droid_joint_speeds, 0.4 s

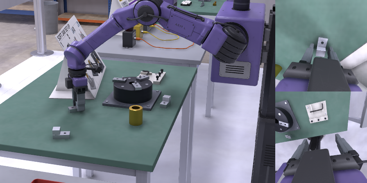R joints 169 50 36 126 -17 -98 79, 366 -214 262, 0 0 -100, 0 -100 0, 94. L joints 117 4 6 66 7 -60 61, 620 238 22, 0 0 -100, 63 -78 0, 50. Torso joints 725. Base. Camera -28 1742 708, 25 -90 -36, -96 -27 1

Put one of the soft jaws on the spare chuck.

[0.00, 0.00, 0.00, 0.00, 0.00, 0.00, 0.00, 0.00, 0.00, 0.00, 0.00, 0.00, 0.00, 0.00, 0.00, 0.88, 0.000, 0.000, 0.000, 0.000]
